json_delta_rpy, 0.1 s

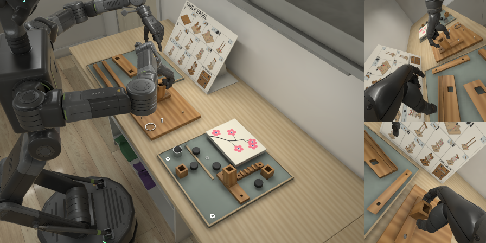R 474 91 953, -21 -5 -98, 94 27 -21, 49, tips 15 15 124, 24 78 125, 7 79 125, -10 41 64, -22 39 57. L 505 343 1013, 0 0 -100, -50 87 0, 56, tips 15 2 124, 15 -95 125, 6 -44 74, -10 -40 66, -22 -39 60. Base. Camera 237 -1059 1887, 20 68 -70, 96 -28 0

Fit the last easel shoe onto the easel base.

{"right": {"position": {"x": 0.7, "y": 0.0, "z": 2.8}, "ring": {"ring_x": 0.0, "ring_y": -1.1, "ring_z": 0.6}}, "left": {"grip": 0.58}}
